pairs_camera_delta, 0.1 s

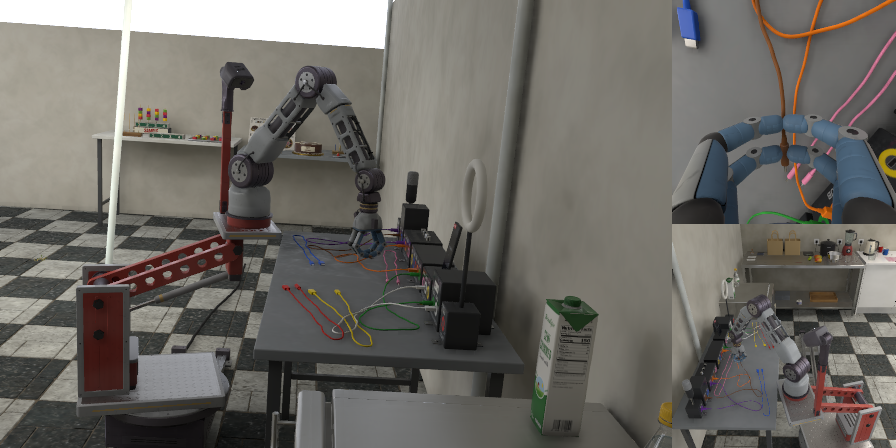R 99 107 2186, -4 98 19, 90 -5 44, 0, tips 18 -7 131, 18 6 131, -18 10 130, -18 -10 131. Base. Camera 1420, 7 -97 -21

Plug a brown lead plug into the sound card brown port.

position x=+11 y=-19 z=+37 rotation rx=+1.8 ry=-15.9 rz=-4.2 thumb thumb_x=+0 thumb_y=+11 thumb_z=-8 index index_x=+0 index_y=-17 index_z=-12 middle middle_x=+0 middle_y=-15 middle_z=-9 ring ring_x=+0 ring_y=+16 ring_z=-10 | base forward=+0 left=+0 turn_left=+0.0
